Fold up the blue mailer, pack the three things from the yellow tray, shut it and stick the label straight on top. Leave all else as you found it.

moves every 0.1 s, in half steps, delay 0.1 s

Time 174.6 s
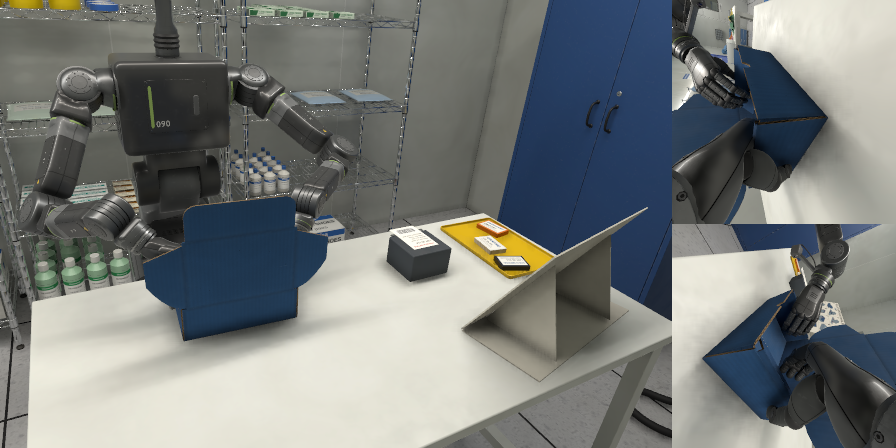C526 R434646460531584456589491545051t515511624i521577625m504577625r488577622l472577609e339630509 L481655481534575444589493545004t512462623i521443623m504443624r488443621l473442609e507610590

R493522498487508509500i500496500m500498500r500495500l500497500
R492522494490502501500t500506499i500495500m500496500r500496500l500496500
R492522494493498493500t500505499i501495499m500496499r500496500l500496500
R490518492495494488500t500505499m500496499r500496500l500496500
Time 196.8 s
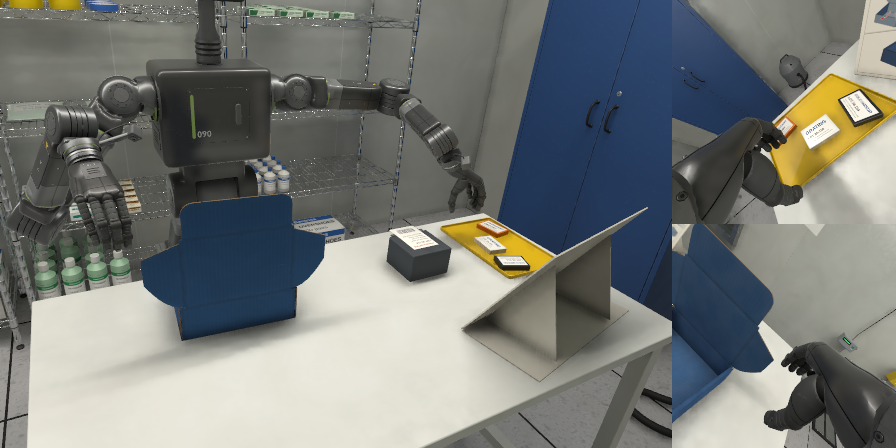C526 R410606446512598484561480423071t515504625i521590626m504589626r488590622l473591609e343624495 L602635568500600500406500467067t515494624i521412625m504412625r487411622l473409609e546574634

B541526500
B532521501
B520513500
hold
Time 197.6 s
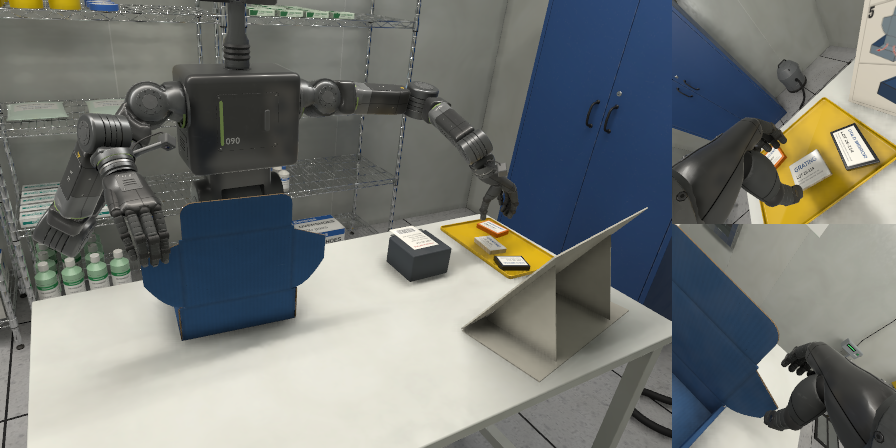C526 R426606437513598484561480423071t515504625i521590626m504589626r488590622l473591609e363624485 L618634559501600500406501467067t515494624i521412625m504412625r487411622l473409609e566573624

hold
hold
hold
hold
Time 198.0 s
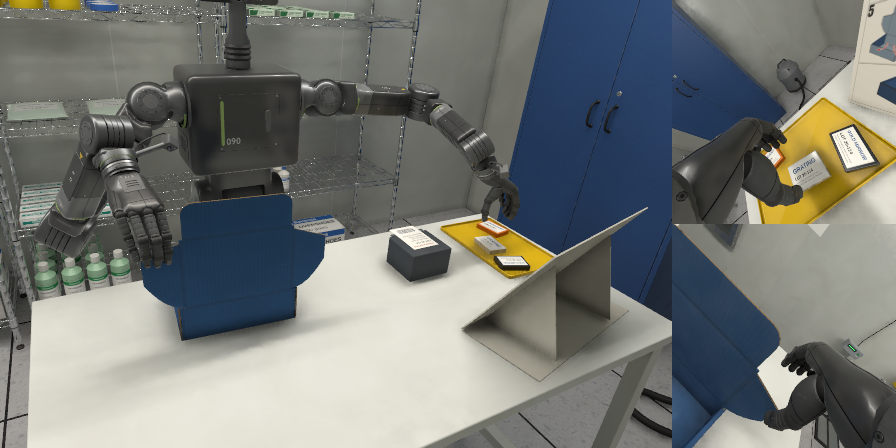C526 R427606436512598484561480423071t515504625i521590626m504589626r488590622l473591609e363624484 L619635559500600500406500467067t515494624i521412625m504412625r487411622l473409609e566574623

L496496501
L496498504
hold
hold
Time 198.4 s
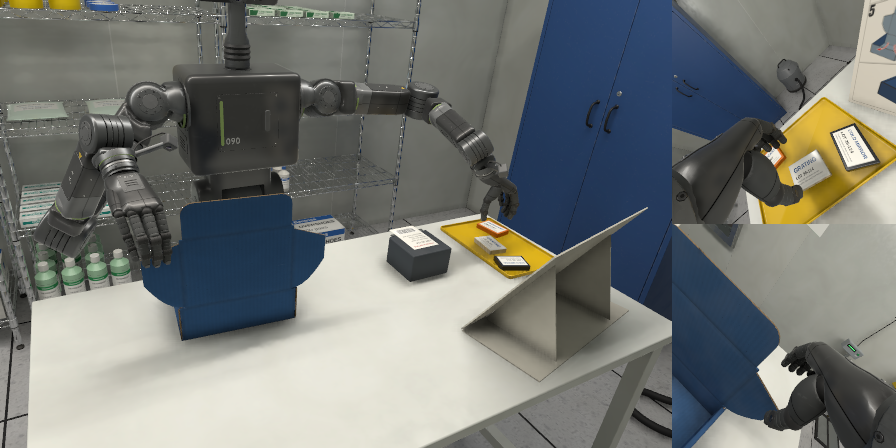C526 R427606437512598484561480423071t515504625i521590626m504589626r488590622l473591609e363624484 L619635559500600500406500467067t515494624i521412625m504412625r487411622l473409609e566573624

hold
L501530499t500503500i500497500m500497500r500498500l500498499
L504564499
L503588500499500501500r500498500
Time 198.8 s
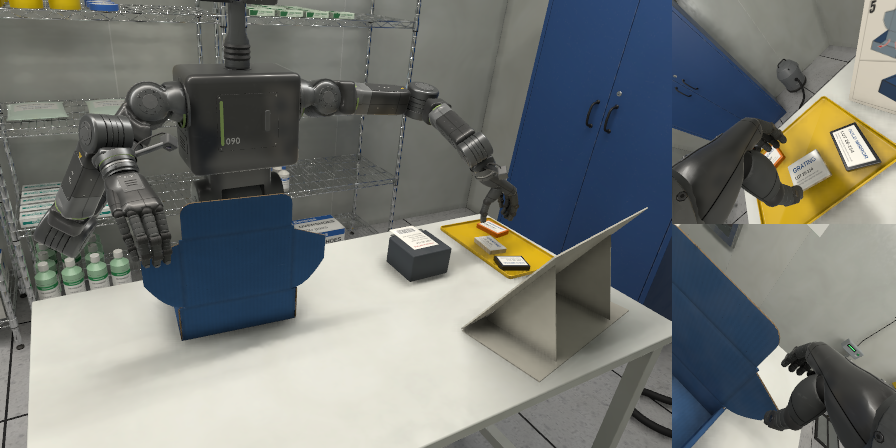C526 R427606437512598484561480423071t515504625i521590626m504589626r488590622l473591609e363624484 L619636559500600500406500467068t515494624i521411625m504412625r487411622l473409609e566573624

L501586499
L499570499l500501500
L499550499
L499524499l500501501
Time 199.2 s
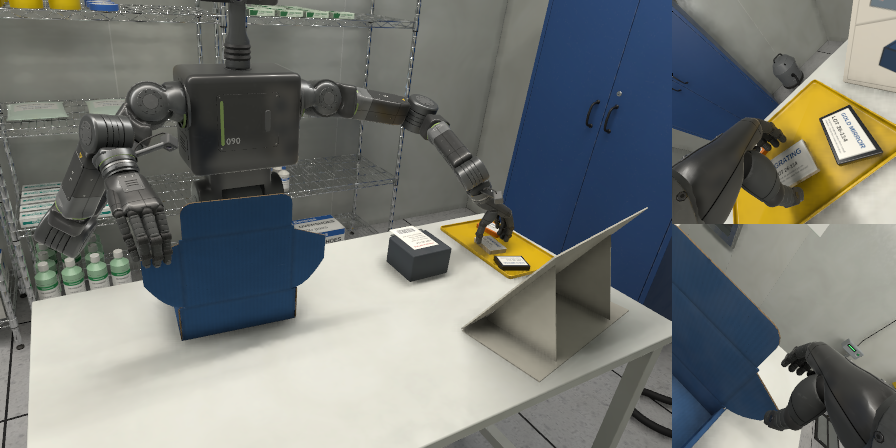C526 R427606437512598484561480423071t515504625i521590626m504589626r488590622l473591609e363624484 L620654559499600500406499467072t515497624i521409625m504409625r487409622l473408608e566583622

L499508499
hold
Lt500497500i500503500m500503500r500503500l500505501
Lt500495500i500505500m500505500r500505500l500506501
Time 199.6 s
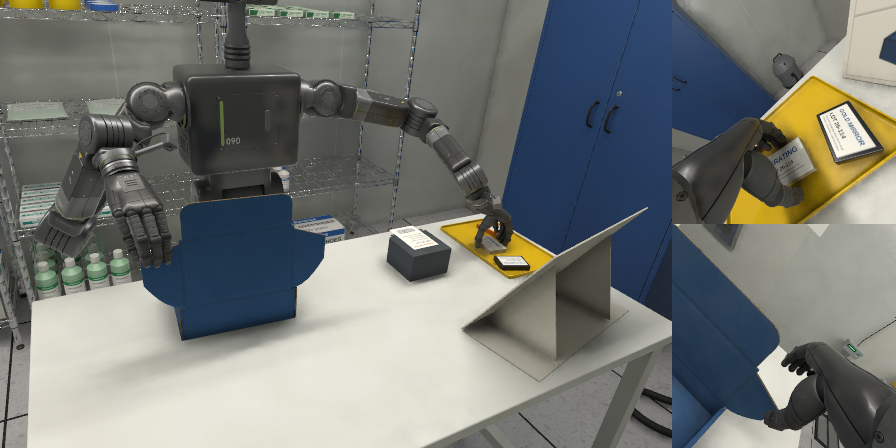C526 R427606437512598484561480423071t515504625i521590626m504589626r488590622l473591609e363624484 L620656559500600500406500467072t515497624i521409625m504409625r487409622l473409609e566585621

Li500505500m500505500r500505500l500505500
Lt500495500i500505500m500505500r500505500l500504500
Lt500496500i500505500m500505500r500505500l500504500
Lt500496500i500505500m500505500r500505500l499505500
